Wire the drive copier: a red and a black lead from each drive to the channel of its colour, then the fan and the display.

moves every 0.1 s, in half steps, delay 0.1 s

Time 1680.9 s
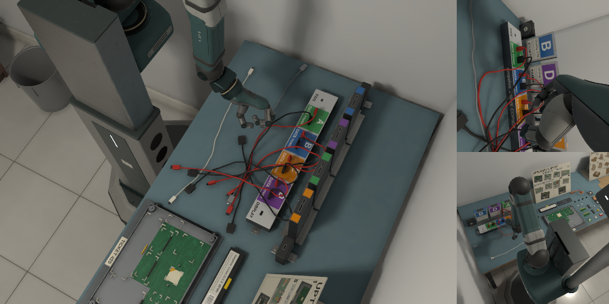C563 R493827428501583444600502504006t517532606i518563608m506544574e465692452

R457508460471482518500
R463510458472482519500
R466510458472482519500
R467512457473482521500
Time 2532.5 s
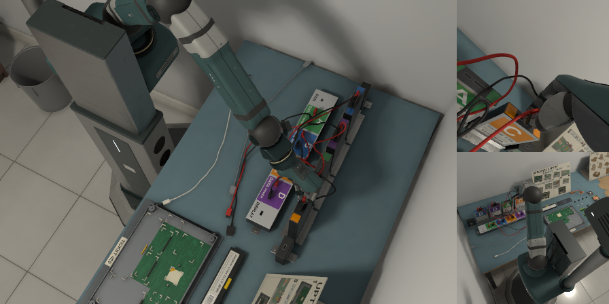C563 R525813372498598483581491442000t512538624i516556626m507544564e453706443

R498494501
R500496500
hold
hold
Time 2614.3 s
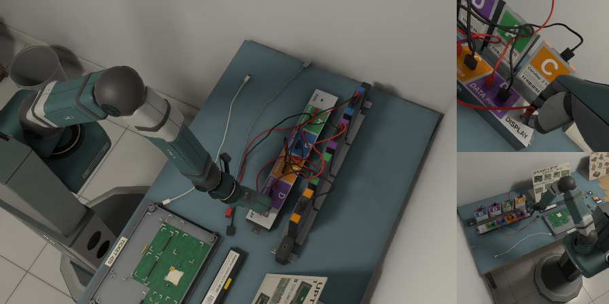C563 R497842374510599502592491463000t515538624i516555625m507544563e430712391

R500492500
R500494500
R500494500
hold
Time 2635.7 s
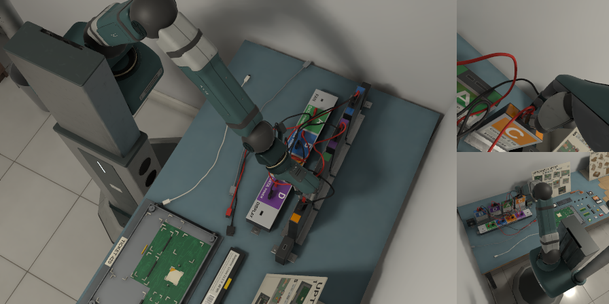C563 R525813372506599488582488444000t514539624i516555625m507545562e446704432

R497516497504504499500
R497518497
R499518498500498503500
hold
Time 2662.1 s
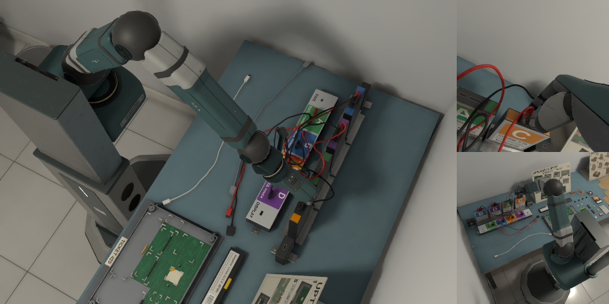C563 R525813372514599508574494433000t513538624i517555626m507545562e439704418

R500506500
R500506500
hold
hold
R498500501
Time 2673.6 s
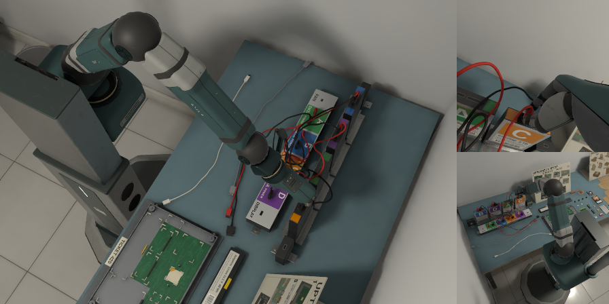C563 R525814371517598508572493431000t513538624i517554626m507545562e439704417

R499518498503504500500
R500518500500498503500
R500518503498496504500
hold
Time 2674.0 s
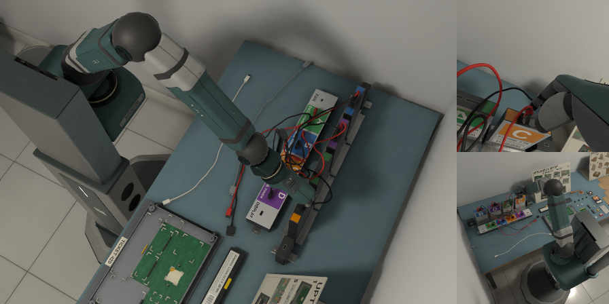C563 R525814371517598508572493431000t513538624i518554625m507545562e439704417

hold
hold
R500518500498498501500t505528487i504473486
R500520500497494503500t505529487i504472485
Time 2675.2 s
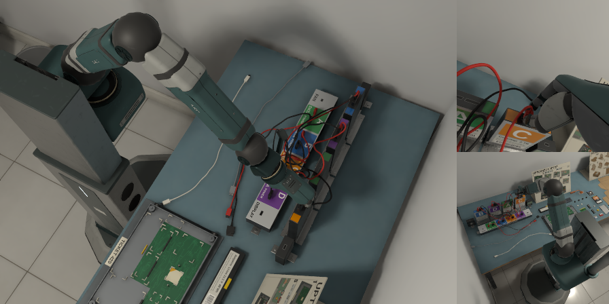C563 R525814371518598509571493430000t512538624i517554625m507545562e439704417

R498524501498496504500
hold
hold
hold
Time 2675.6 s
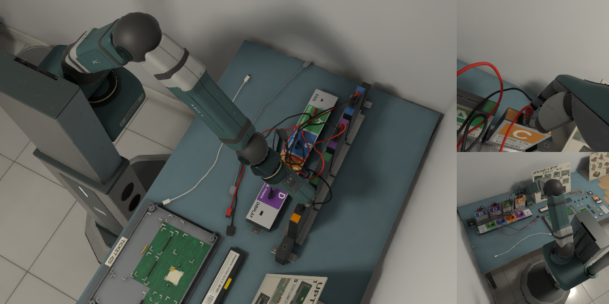C563 R525814371517598508572493431000t512538624i517554625m507545562e439705417

hold
R498524501500496503500t507532485i505470483
R500524500498494504500t507533484i505469482
R500526500498496504500t507534483
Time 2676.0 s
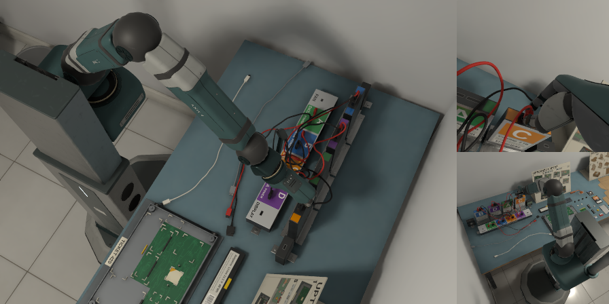C563 R525814372516598507574492433000t512538624i517553625m507545562e439705417

R498526501500498503500
R497526500501502502500
R495526497506506501500
R495526497507508499500
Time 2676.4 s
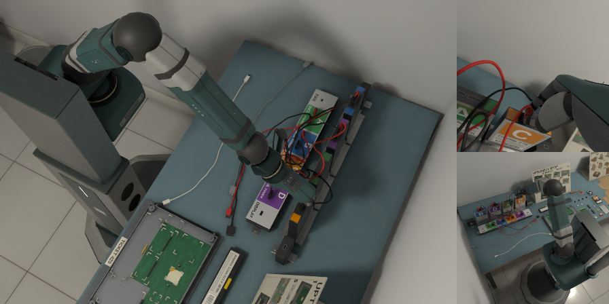C563 R525815372517598507573492432000t512539624i517553625m507545562e439705417

R496528495507508499500
R497528497504504502500
R500528500500498503500
R498528501498496504500
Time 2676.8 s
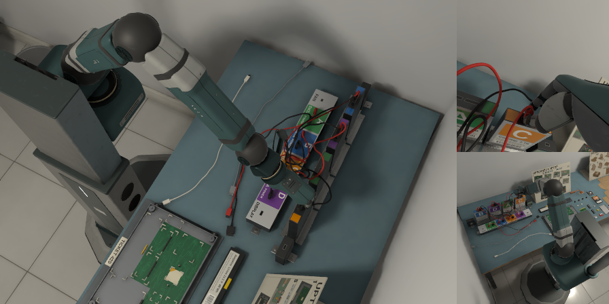C563 R525815371518598508571493430000t512538624i517553625m507545562e439705417

R497528500
hold
hold
R497524500t507529487i505473486
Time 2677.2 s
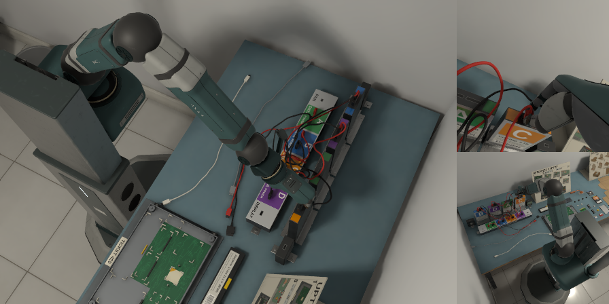C563 R525815371518598508572493431000t512539624i517553625m507545562e439705417

R497520500t506525489i503477488
R497518500t506522491i503479490
R497514500t506520492i503481491
Rt505519493i502482492
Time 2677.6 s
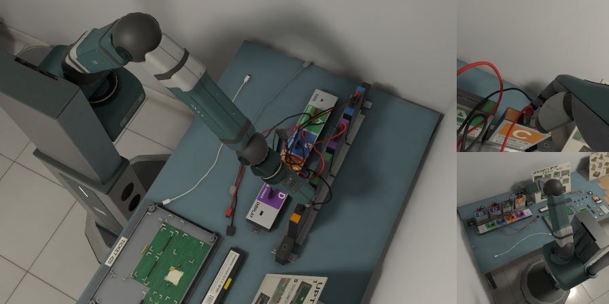C563 R525814371517598508572493431000t512538624i518554625m507545562e439704417

Rt505518494i502483493
Rt505517494i501484493
hold
Rt504515495i500486494
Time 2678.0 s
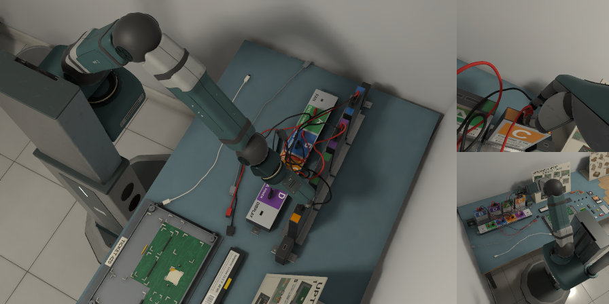C563 R525814371517598508572493431000t512538624i516554625m507545562e439704417

R498512501t505514495i503487495
R498510501t505513496i502488496
R498506501t505512496i502489496
R498504501t504512497
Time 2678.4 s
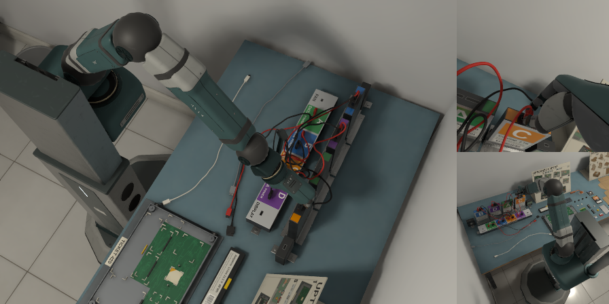C563 R525814371517598508572493431000t512538624i517554626m507545562e439704417

R497502500i501490496
R498500501t504511497
R500500500
R500500500
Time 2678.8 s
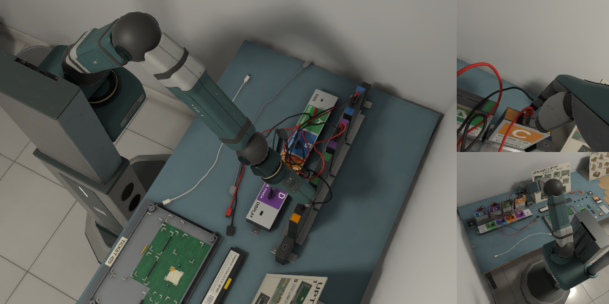C563 R525814371516598508572494431000t512537624i516554625m507545562e439704417

hold
hold
hold
R501496502494492502500t504510497i502491497
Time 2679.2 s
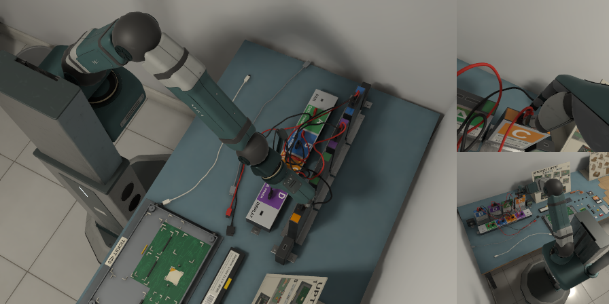C563 R525814371516598508572494431000t512537625i516554625m507545562e439704417

R503492500489484506500t504509497i501492497
R503494500486482509500t504508498i501493498m500499501
R502498499489484509500
R499500498494490505500m500499502
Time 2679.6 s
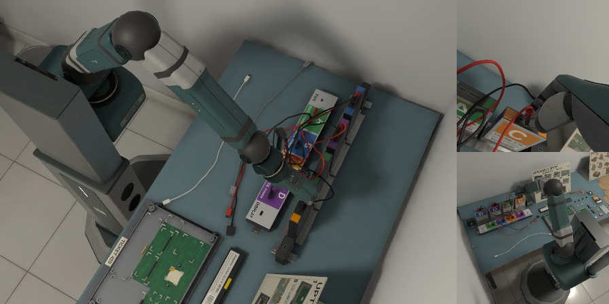C563 R525813371510599502580493441000t513537625i516555626m507545563e439704418

R497500497497496503500i501494498
R497500497497496503500
R500500497495494504500t502508498m500500501
R499500498498498501500
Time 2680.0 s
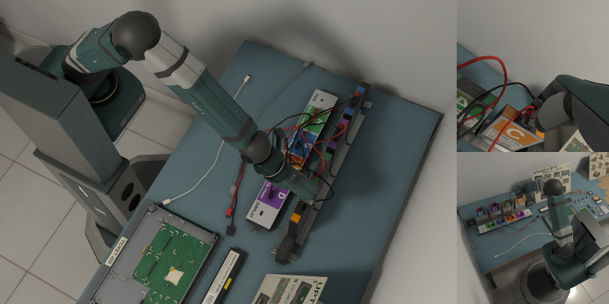C563 R525813371508600499583493444000t514537625i516555626m507544564e439704418

R497500497503504497500m500500501
R497500497503506497500
hold
hold
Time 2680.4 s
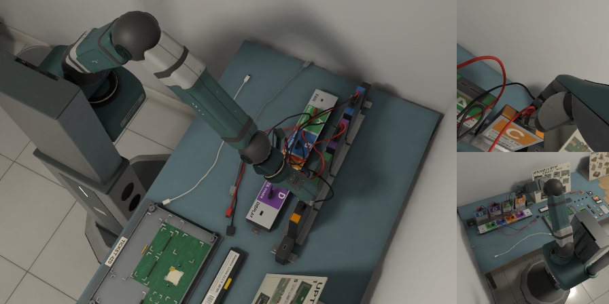C563 R525813371509600501581493442000t514537625i516555626m507544565e439704418

hold
Rt502511497i502490497
Rt502515495i502486495
Rm500500499
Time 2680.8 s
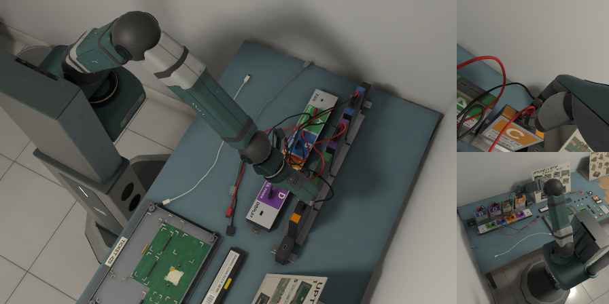C563 R525813371509600501581493442000t514537625i517555626m507544565e439704418

Rt502516495m500501498
hold
hold
R500500500
R501500502i503485494m500500499
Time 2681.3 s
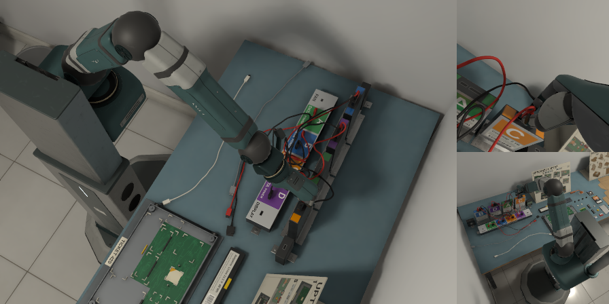C563 R525813371509600501581493442000t514537625i516555626m507545564e439704418

R503500503
R503500503500498500500
hold
hold
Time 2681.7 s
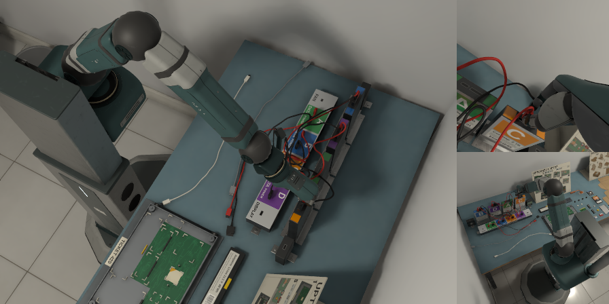C563 R525813371509600501582493443000t513538625i518554626m507545563e439704418

hold
R502500499
R504500499
R503502500
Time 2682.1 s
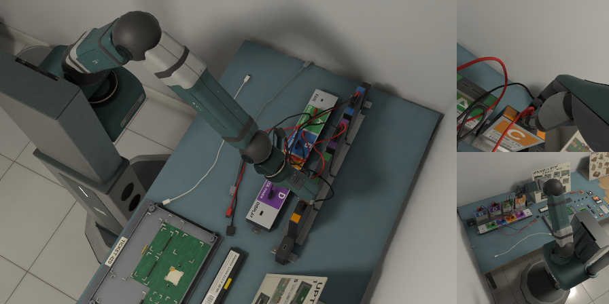C563 R526813371509600501582493443000t513538625i518554626m507545563e439704418

R500502500
hold
hold
R502502499
hold
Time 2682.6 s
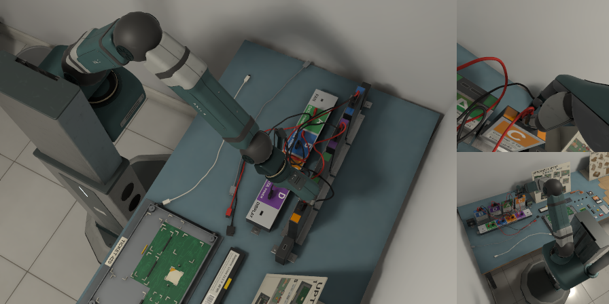C563 R526813371509600501582493443000t513538625i518554626m507545563e439704418

R500504500
R500504500
hold
hold
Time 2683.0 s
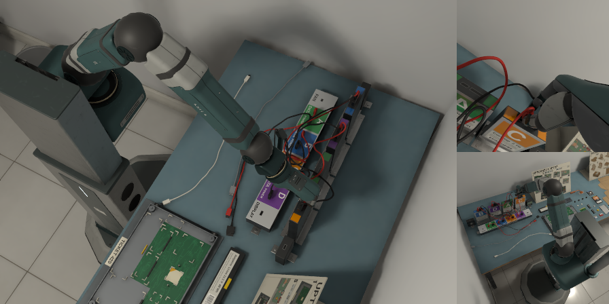C563 R526814371509600501582493443000t513538625i518554626m507545563e440705418

R498500501
R498498501
R497496503
R497496503
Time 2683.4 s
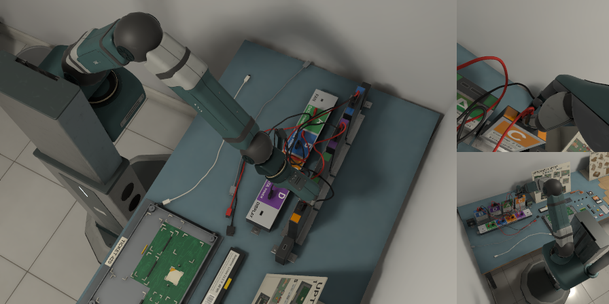C563 R526814371509600501582493443000t513538625i518554626m507545563e439704418

R496500501
hold
R500502500
hold
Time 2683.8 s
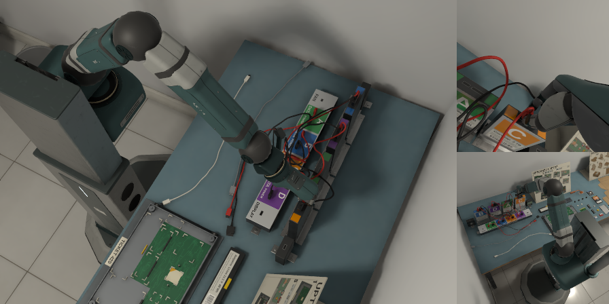C563 R525814371509600501582493443000t513538625i518554626m507545563e439704418

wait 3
R500502500
R500504500
R500504500
R500504500
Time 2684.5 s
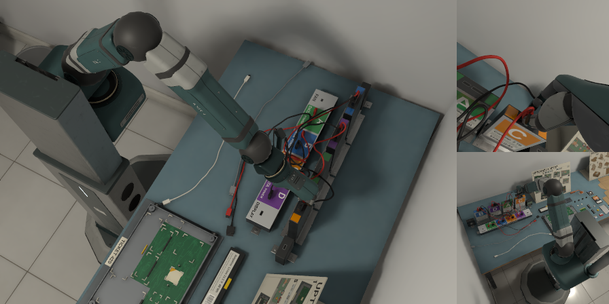C563 R525814371509600501582493443000t513538625i518554626m507545563e439704418

hold
hold
R502504499498498501500t504519493i502483493
R503504500498496501500i502482493
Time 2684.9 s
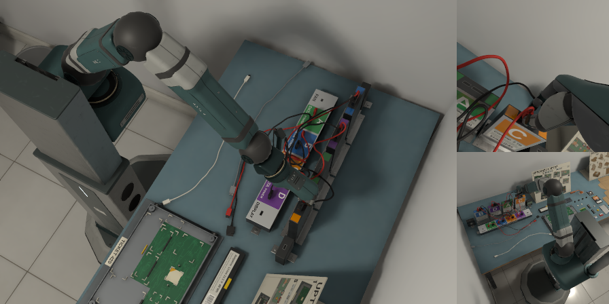C563 R525814371509600500582493443000t513538625i518554626m507545563e439704418

R501504502498496501500
R501506502
R500506500500502500500
R499504498503504497500
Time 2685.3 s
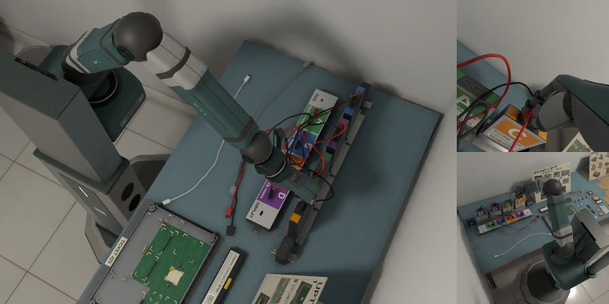C563 R526814371509600500583493444000t510541623i525550625m507545563e439705418

R497504497503506497500
R497504497504506499500
R500504497503502500500
R502506499498498501500
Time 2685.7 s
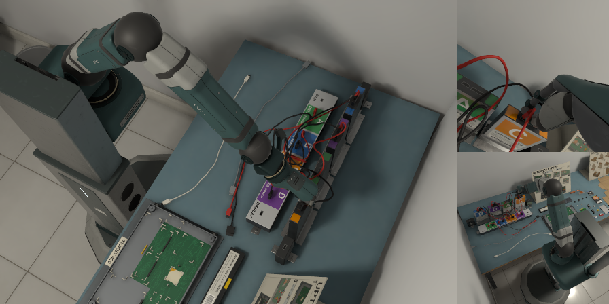C563 R526814371510599502581493441000t510542623i525550625m507545563e439705418

hold
R500506500498498501500
hold
hold
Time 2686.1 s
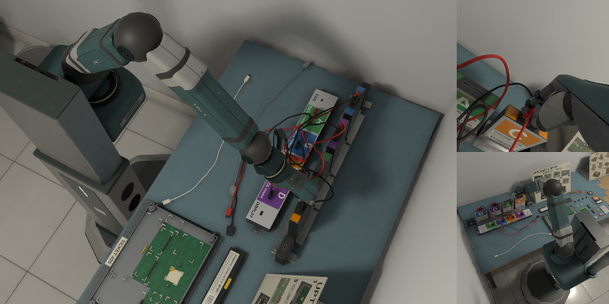C563 R526814371510600501582493443000t510542623i525550625m507545563e439705418

R500504500t507512496i494489495
Rt506510497i493491496
R499502498t506509497i494492496
Rt507509498i498490496
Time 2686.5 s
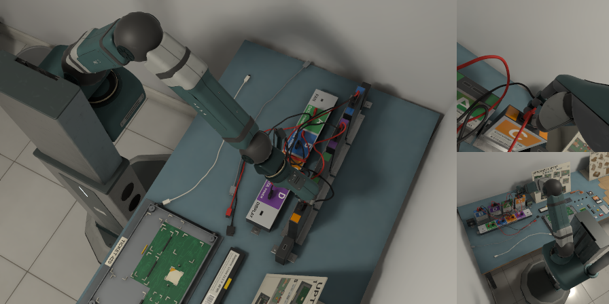C563 R526814371510600501582493443000t508540624i518554626m507545563e439704418

Rt507509498i500490496
hold
Rt507508498
Ri501491497
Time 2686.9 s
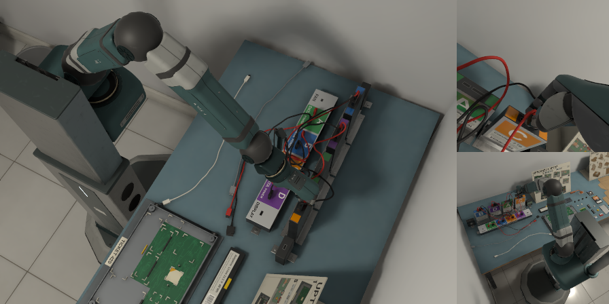C563 R526814371510600501582492443000t509539624i516555626m507545563e439704418

hold
Rm500500501
Rt507508498
Ri501491497m500499501
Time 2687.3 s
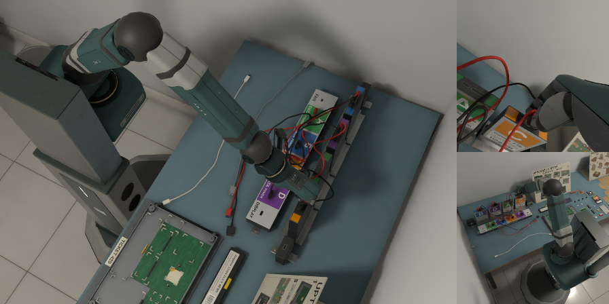C563 R526814371510600500582492443000t509539624i516555626m507545563e439704418

R497504500t506507498m500499501
Ri501492497
Rm500500501
Ri501492498
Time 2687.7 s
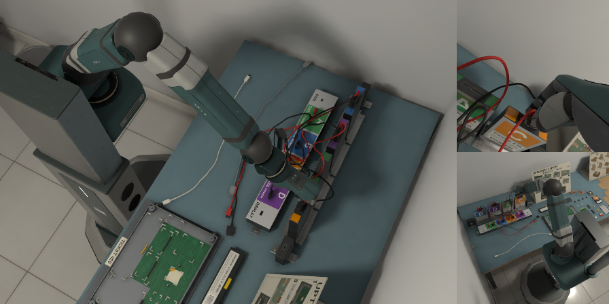C563 R526814371510600501582492443000t509539624i516555626m507544564e439705418

hold
Rt506507499m500500501
hold
hold
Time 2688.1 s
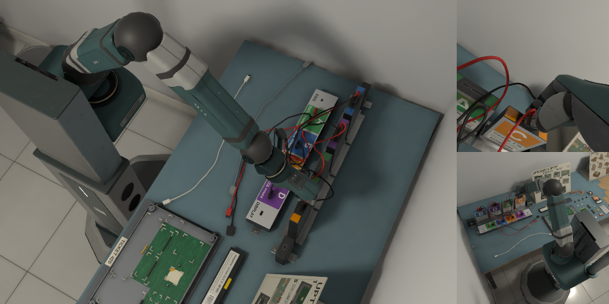C563 R526814371510600501582492443000t510539624i516555626m507545565e439704418

hold
R496502501t506508498i502490497
R496498501t506509497i502489496m500500499
R497496500
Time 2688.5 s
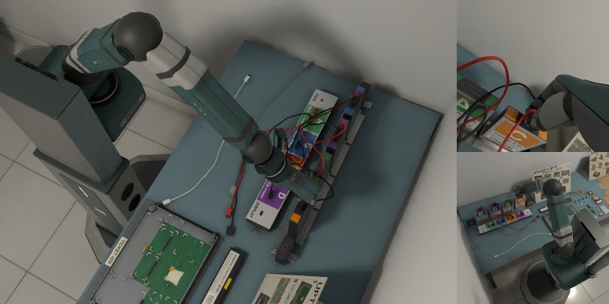C563 R526814371510600501582493443000t510539624i517555627m507545565e439704418

R497494500m500500498
hold
hold
hold
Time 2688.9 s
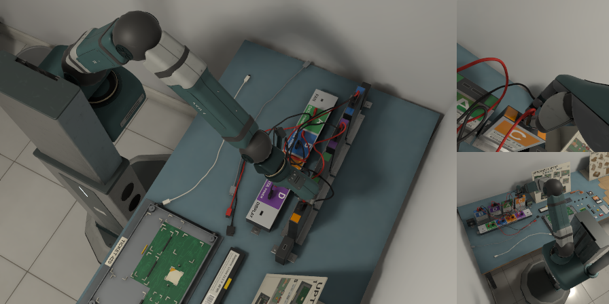C563 R526813371509600501582493443000t510538624i517554626m507545564e439704418

hold
R500482503
R494466508
R471464516
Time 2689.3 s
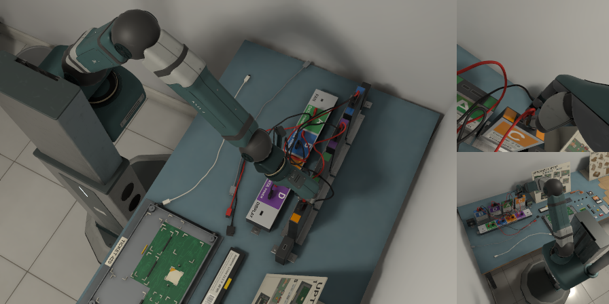C563 R525810372510600501582493443000t510538624i517554626m507545564e437702419

R450470518500502500500
R447478514505510496500
R458486511512520490500
R475496505516526487500
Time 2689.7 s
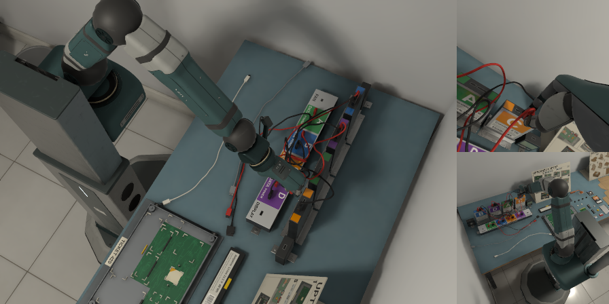C563 R515805375513599504577492436000t510538624i517554626m507545564e429695423

R489500499517528486500
R495502497517528483500
R497500497516526482500
R496502498515526480500t505511497i501491497m500501499
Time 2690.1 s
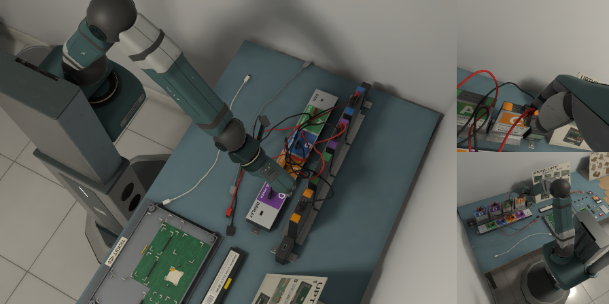C563 R514804375527596512562492422000t510538624i517554626m507545564e428694423

R496502498514524479500
R496504498512524477500
R494502499514524476500
R494504499513522474500
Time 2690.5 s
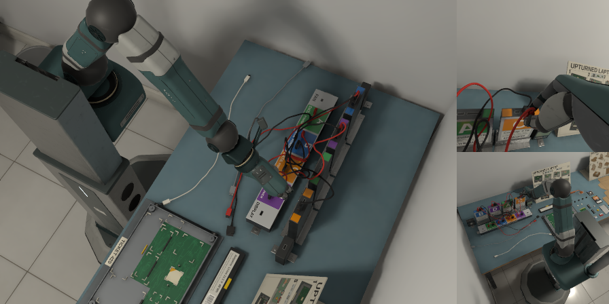C563 R514805375545588515545492411000t510538624i516555626m507546563e428694422

R494504499511520473500
R497506500510520471500
R497506500510518471500
R497506500509516470500
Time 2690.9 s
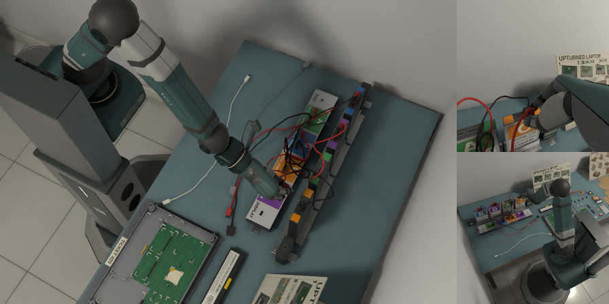C563 R514805375564575514530492405000t510538624i516555626m507546563e430696421

R496506501508516468500
R494504502509514467500
R494502502509512470500
R494500502505508481500
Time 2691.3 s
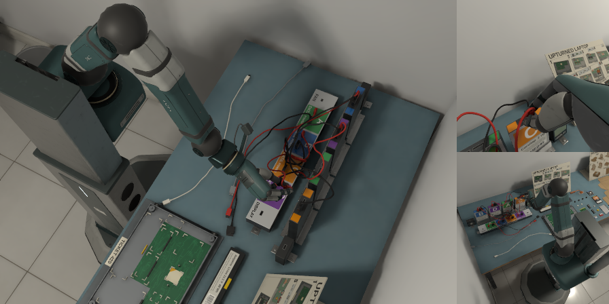C563 R514805375581557511518493402000t510538624i516555626m507546563e433700418

hold
hold
R500500500500500500500
R502500499500500503500
R506500498496494514500
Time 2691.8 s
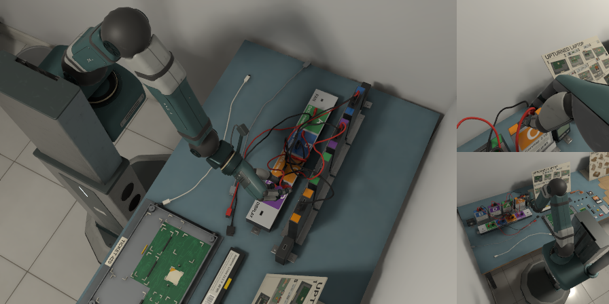C563 R513805375583555510517493402000t510538624i516555626m507546563e434700418

R509500498491490528500
R509498498491486533500
R507496499491484533500
R504494499491482533500
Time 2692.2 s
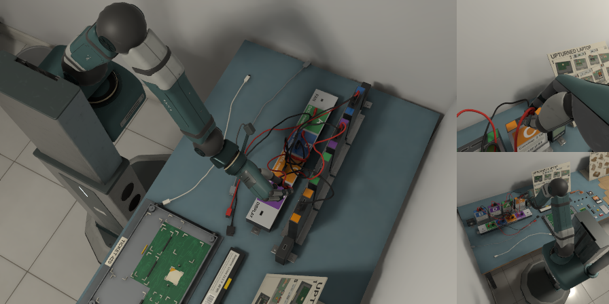C563 R515806375570570513526491404000t510538624i516555626m507546563e431697420

R503492500491482533500
R503492500490480532500
R504494502487478529500
R506496501486476527500
